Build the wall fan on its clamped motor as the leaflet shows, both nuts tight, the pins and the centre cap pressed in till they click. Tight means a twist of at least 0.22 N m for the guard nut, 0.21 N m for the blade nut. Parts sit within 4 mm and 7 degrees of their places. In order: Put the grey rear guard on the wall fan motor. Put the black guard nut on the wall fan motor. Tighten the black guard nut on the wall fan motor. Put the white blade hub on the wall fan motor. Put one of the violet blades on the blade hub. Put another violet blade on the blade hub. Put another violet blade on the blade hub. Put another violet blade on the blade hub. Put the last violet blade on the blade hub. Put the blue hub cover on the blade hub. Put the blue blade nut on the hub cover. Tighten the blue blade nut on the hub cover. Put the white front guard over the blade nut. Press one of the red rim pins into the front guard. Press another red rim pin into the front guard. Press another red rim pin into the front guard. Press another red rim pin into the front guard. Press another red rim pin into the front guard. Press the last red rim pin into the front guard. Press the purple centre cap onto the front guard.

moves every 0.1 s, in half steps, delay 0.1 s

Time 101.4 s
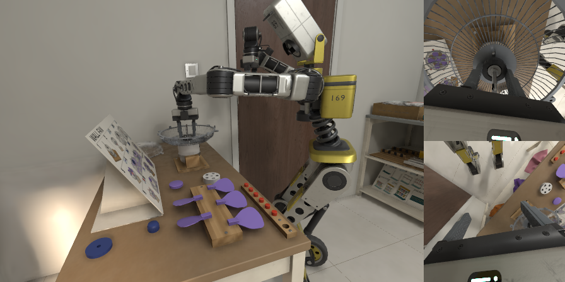C516 R543512495500600500461500408110e563474562 L468562479500600500600500499050e506504417

L503500500500588500500
L503500500500602500500e500498500
L503500500500604500500
L503500500500604500500
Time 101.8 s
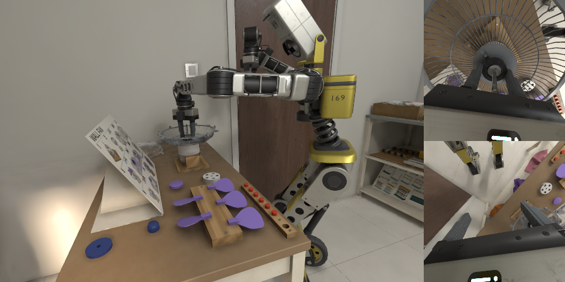C516 R543512495500600500461500408110e563474562 L468562479500600500575500434050e506504418

L503500500501604499500
L504500498501604499500
L504500498500604500500e501498496
L504500498500604500500
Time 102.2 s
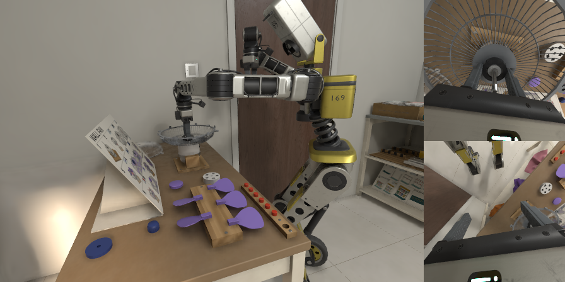C516 R543512495500600500461500408110e563474562 L468562479499600500507500400050e506505417

L504500498500604497500
L504500498499604499500
L504500498499604499500e501498499
L503500497499604499500
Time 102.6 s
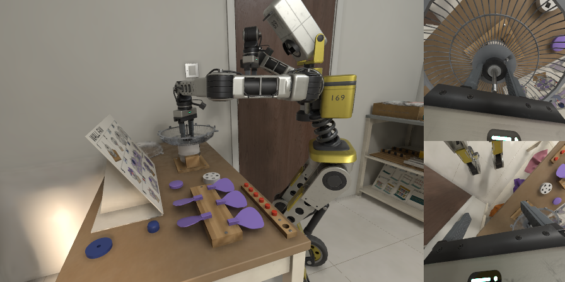C516 R543512495500600500461500408110e563474562 L468562479499600500442500419050e506506417

L504500496499604499500
L504500496499604499500
L503500497499604499500e501498499
L503500497499604499500
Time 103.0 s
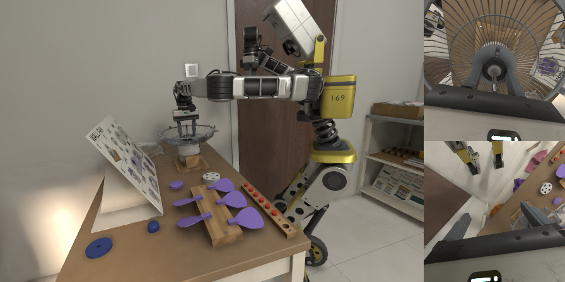C516 R543512495500600500461500408110e563474562 L468562479500600501400500494050e506507417

L501500496497604500500
L501500496499604501500
L501500496500604500500e501500496
L501500496500602500500
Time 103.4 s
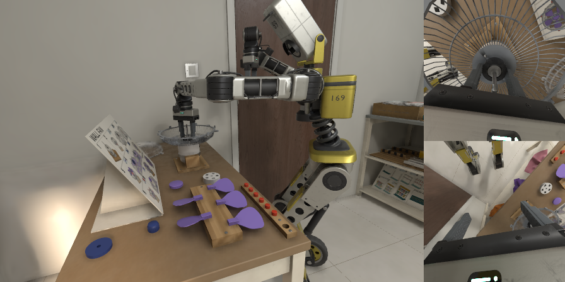C516 R544512495500600500461500408110e563474562 L468562479500600500425500567050e506507417

L501500496500602500500
L500500497500604500500
L500500497500604500500e500498500
L500500497500604500500
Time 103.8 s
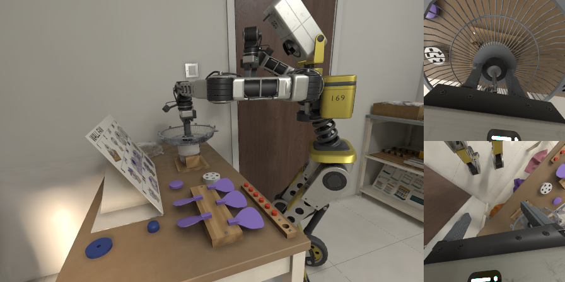C516 R544512495500600500461500408110e563474562 L468562479500600500484500599049e506508417

L501500499500604500500
L500500500500602500500e501496499
L500500500500594500500
L500500500500560500500
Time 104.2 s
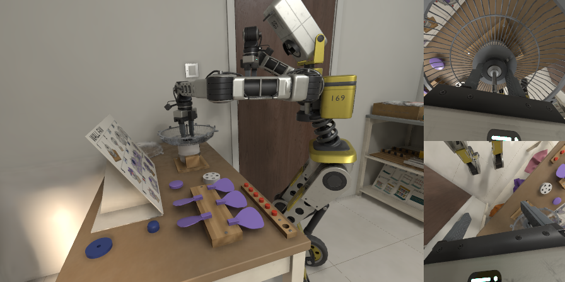C516 R544512495500600500461500408110e563474562 L468562479500600500565500576049e506508417

hold
hold
hold
L500500500500500500512
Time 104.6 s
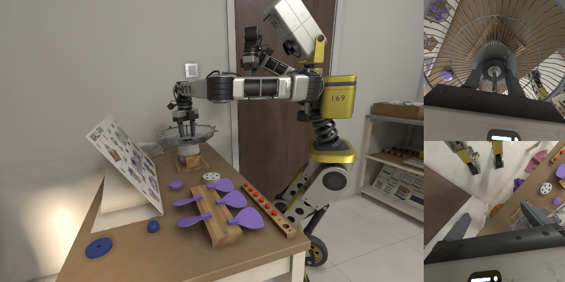C516 R544512495500600500461500408110e563474562 L468562479500600500572500570050e506508417

hold
hold
hold
L501500499500476500500
L501500499500434500500
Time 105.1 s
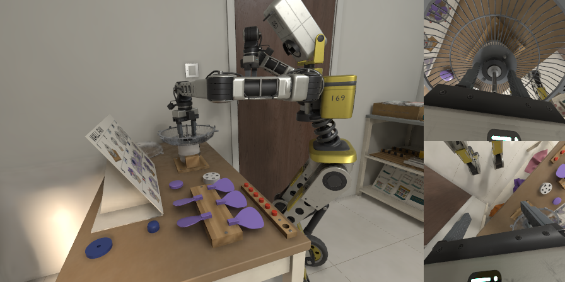C516 R544512495500600500461500408110e563474562 L468562479500600500572500570062e506508417

L500500500500408500500
L500500500500400500500e500496500
L500500500500398500500
L500498500500396500500
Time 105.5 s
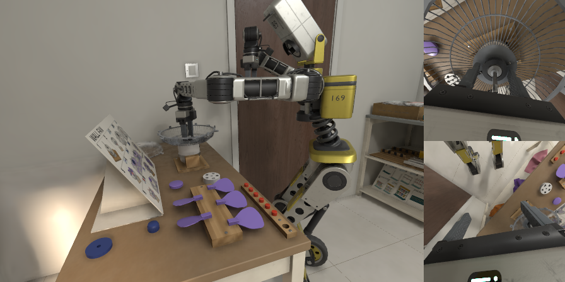C516 R544512495500600500461500408110e563474562 L468563479500600500518500598062e506508417

L500500500500398500500
L500500500500398500500e500494500
L500500500500398500500
L500500500500398500500
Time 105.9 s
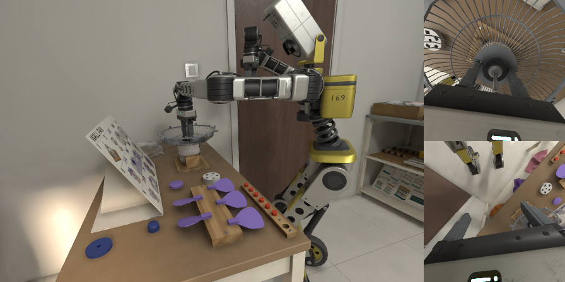C516 R544512495500600500461500408110e563474562 L468562479500600500435500576062e506507417

L500502500499398499500e500496503
L500500500499398499500
L500498500500398500500
L500500500500398500500
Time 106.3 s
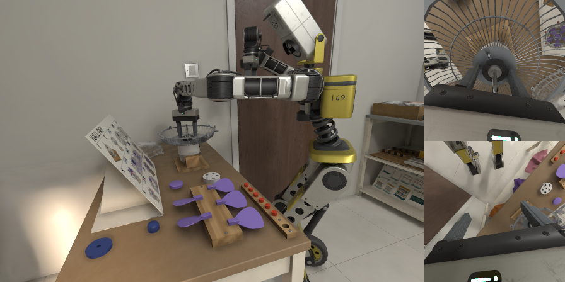C516 R544512495500600500461500408110e563474562 L468563479500600500402500518062e506507417

L500500500500398500500e501494499
L500500500500398500500
L500498500500398500500
L500500500500398500500
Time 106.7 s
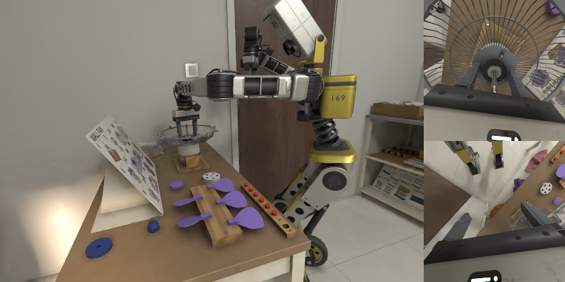C516 R544512495500600500461500408110e563474562 L468562479500600500418500443062e506506417

L500502500500398500500e501492499
L500500500500398500500
L500498500500398500500
L500500500500398500500
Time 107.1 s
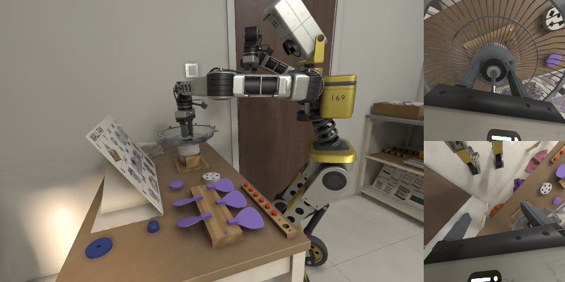C516 R544512495500600500461500408110e563474562 L468562479500600500482500402062e506506417

L500502500500398500500e501496499
L500500500500398500500
L500498500500398500500
L500500500500396500500
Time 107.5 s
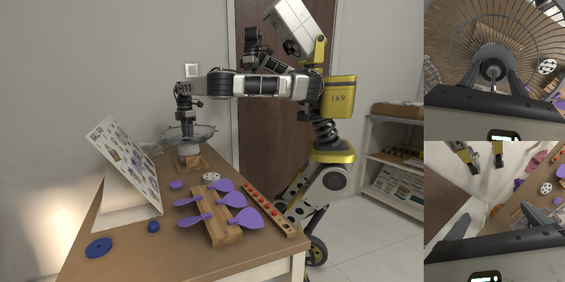C516 R544512495500600500461500408110e563474562 L468562479500600500557500418062e506505417

L500502500500396500500e501494499
L500500500500398500500
L500498500500422500500
L500500500500464500500
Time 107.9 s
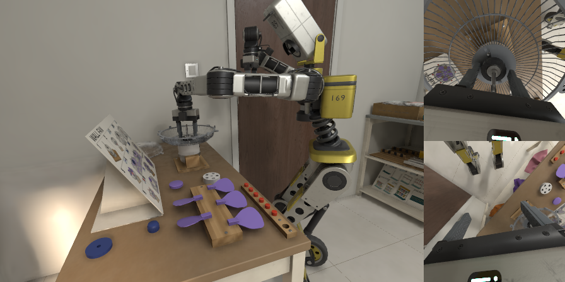C516 R544512495500600500461500408110e563474562 L468562479500600500599500483062e506505417

hold
hold
L500500500500500500460
L500500500500500500460
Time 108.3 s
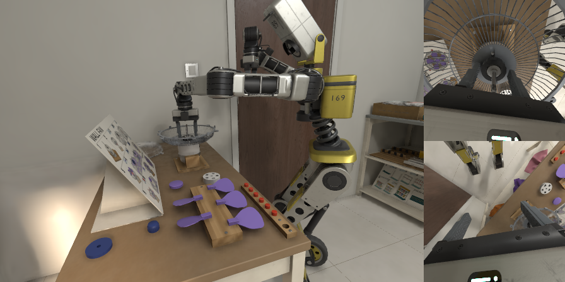C516 R544512495500600500461500408110e563474562 L468562479500600500600500499061e506505417

L503500500500500500460
L503500500500500500490
L503500500500500500490
L503500500500502500490
hold
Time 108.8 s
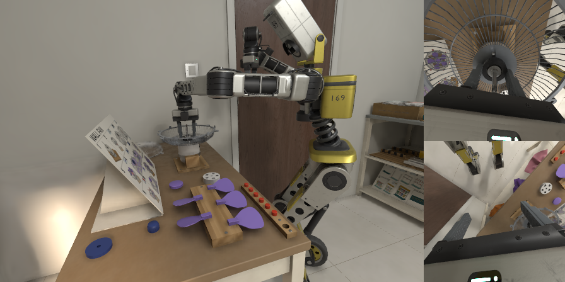C516 R544512495500600500461500408110e563474562 L468562479500600500600500499049e506505417

hold
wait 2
L503500500500544500500
L503500500500586500500e500498500
L503500500500602500500
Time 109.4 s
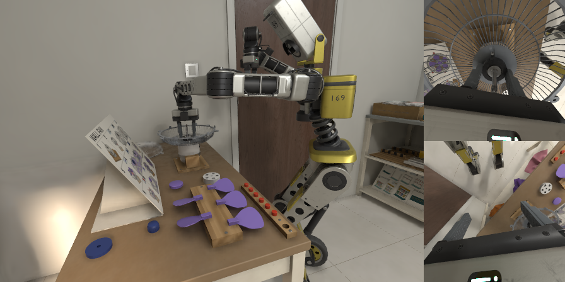C516 R544512495500600500461500408110e563474562 L468562479500600500599500486049e506505417

L503500500500604500500
L503500500500604500500
L503500500499604499500e501500499
L504500498499604499500
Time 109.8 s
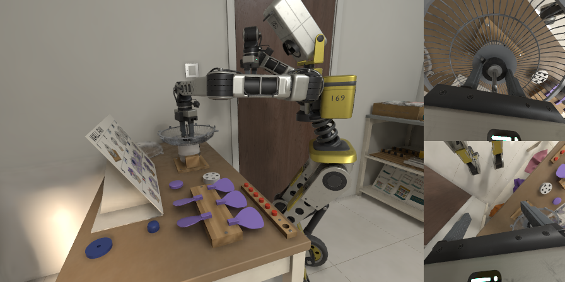C516 R543512495500600500461500408110e563474562 L468563479499600500561500421049e506506417

L504500498499604499500
L504500498499604499500e500500500
L504500498499604499500
L504500498499604499500
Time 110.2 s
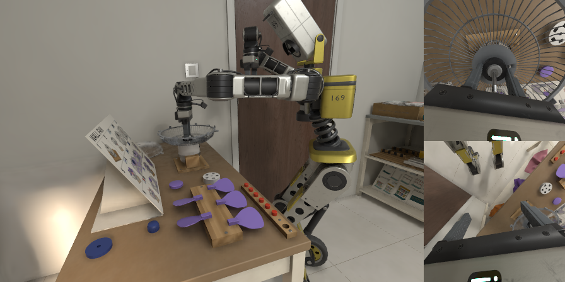C516 R543512495500600500461500408110e563474562 L468563479499600500487500401049e506506417

L503500497499604499500
L503500497499604499500e501498499
L503500497499604499500
L503500497497604500500
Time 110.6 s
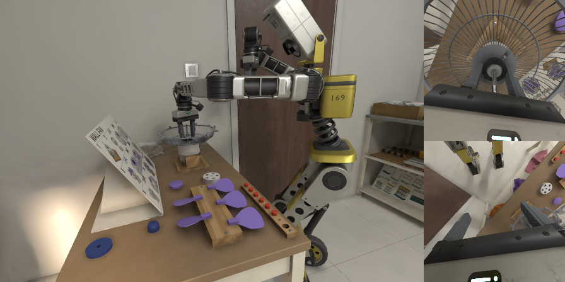C516 R544512495500600500461500408110e563474562 L468563479500600501421500439049e506507417

L503500497499604501500
L503500497500604500500e501498496
L503500497500604500500
L501500496499604501500
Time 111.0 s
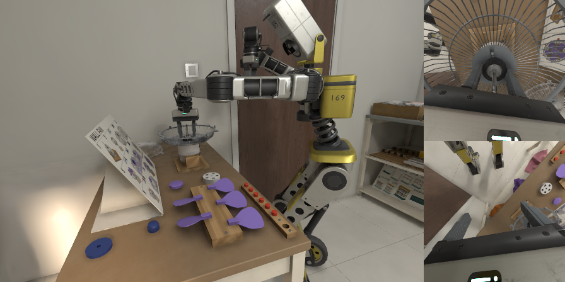C516 R543512495500600500461500408110e563474562 L468563479500600501401500513049e506507417

L501500496499604501500
L501500496500604500500e500496500
L501500496500604500500
L500500497500604500500
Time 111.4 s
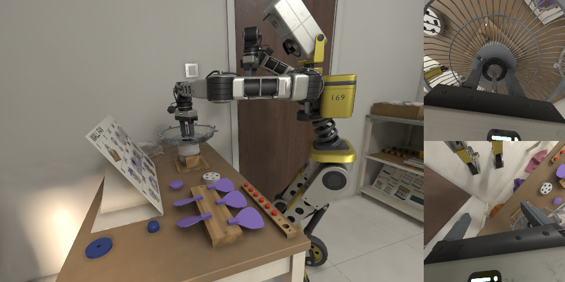C516 R544512495500600500461500408110e563474562 L468563479500600500439500580049e506507417

L500500497500604500500
L500500497500604500500
L501500499500604500500e500496500
L501500499500602500500
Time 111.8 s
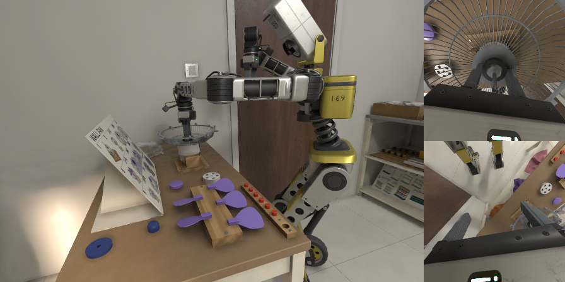C516 R544512495500600500461500408110e563474562 L468563479500600500524500597049e506508417

L500500500500596500500
L500500500500560500500
hold
hold
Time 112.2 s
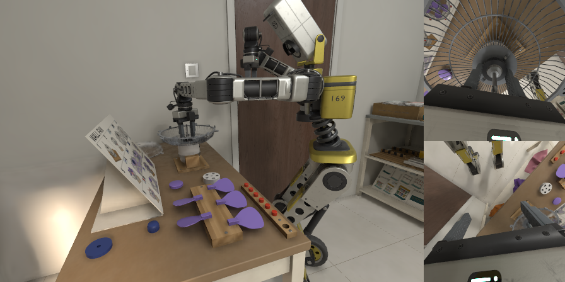C516 R544512495500600500461500408110e563474562 L468563479500600500571500571049e506509417

hold
L500500500500500500512
hold
hold
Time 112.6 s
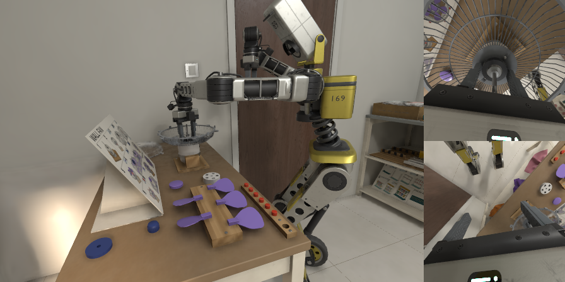C516 R544512495500600500461500408110e563474562 L468563479500600500572500570062e506509417

hold
L500500500500476500500
L501500499500434500500
L501500499500408500500e501496496
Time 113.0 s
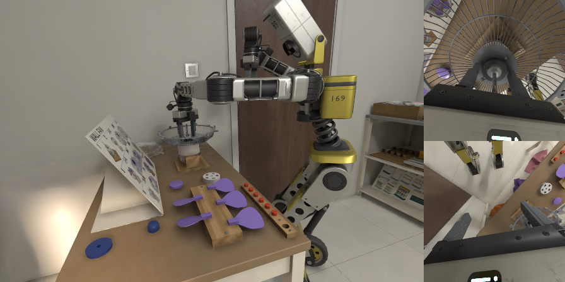C516 R544512495500600500461500408110e563474562 L468563479500600500561500580061e506509417

L500500500500400500500
L500500500500398500500
L500502500500398500500e501494499
L500500500500398500500
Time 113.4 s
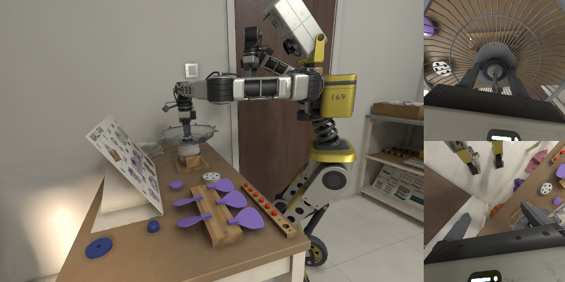C516 R544512495500600500461500408110e563474562 L468563479500600500488500599061e506509417

L500498500500398500500
L500500500500398500500
L500502500500396500500e500498500
L500500500500396500500
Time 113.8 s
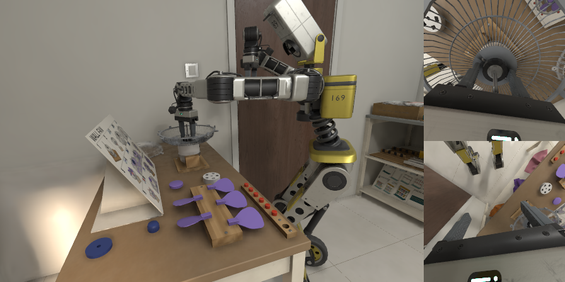C516 R544512495500600500461500408110e563474562 L468563479500600500422500562061e506508417

L500498500500398500500
L500500500499398499500e501492501
L500500500500398500500
L500500500500398500500
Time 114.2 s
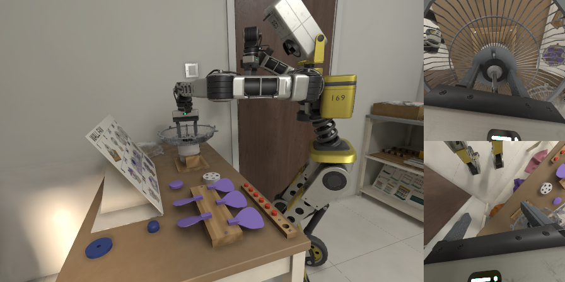C516 R544512495500600500461500408110e563474562 L468563479500600500401500488061e506507417

L500500500500398500500
L500500500500398500500
L500500500500398500500e501492499
L500500500500398500500
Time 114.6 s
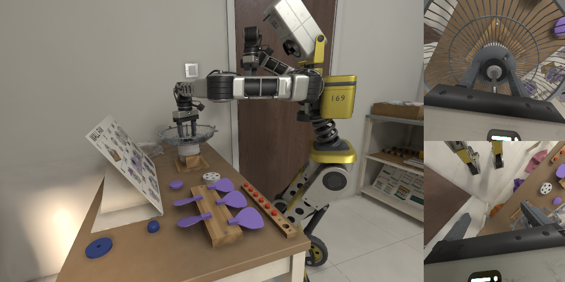C516 R544512495500600500461500408110e563474562 L468563479500600500438500421061e506507417

L500498500500398500500
L500500500500398500500
L500500500500398500500e501494499
L500500500500398500500
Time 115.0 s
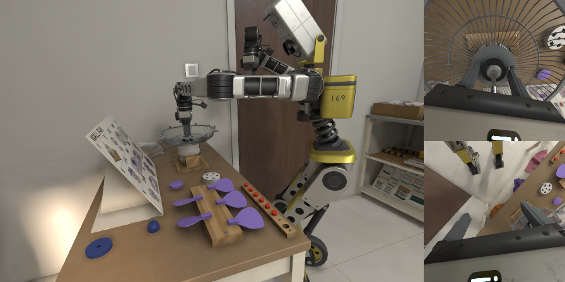C516 R544512495500600500461500408110e563474562 L468563479500600500512500401061e506507417

L500500500501398501500
L500502500500398500500
L500500500500398500500e501494499
L500500500500398500500
